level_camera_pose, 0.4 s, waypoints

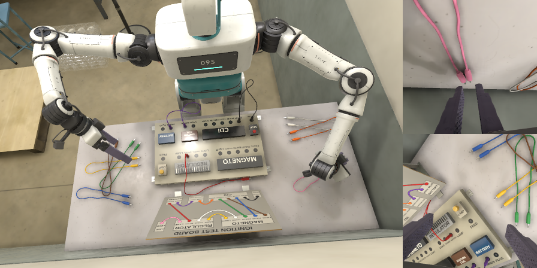R -376 783 250, 34 92 -18, -65 37 67, 128. L 518 970 250, 65 68 33, -45 0 89, 21. Base. Camera 1017, -8 93 36, 100 9 0
R406696313534592482435537567128 L629742312565568533455500589021 B500500500

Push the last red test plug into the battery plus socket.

R430700309560578482471541586128 L630742312565568533455500589021
